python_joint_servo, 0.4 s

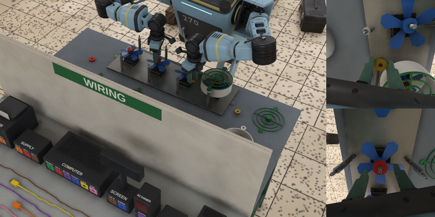R joints 101 34 -86 133 -96 95 -12, 318 -105 114, -1 0 -100, 93 36 -1, 54. L joints 126 37 -110 128 -86 74 -13, 358 133 125, 0 0 -100, -98 20 0, 27. Torso joints 458. Base. Camera 1610 856 1445, -56 -40 -73, -59 81 1
right.servo_j([1.763, 0.591, -1.497, 2.322, -1.673, 1.652, -0.217])
right.gripper.move(0.054)
left.servo_j([2.207, 0.641, -1.921, 2.239, -1.501, 1.294, -0.228])
left.gripper.move(0.027)
torso.move(0.458)
base.move(0.000, 0.000, 0.000)

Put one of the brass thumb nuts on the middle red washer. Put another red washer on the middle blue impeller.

right.servo_j([1.856, 0.796, -1.415, 2.335, -1.525, 1.684, -0.402])
left.servo_j([2.263, 0.499, -1.846, 2.191, -1.388, 1.316, -0.149])
left.gripper.move(0.017)
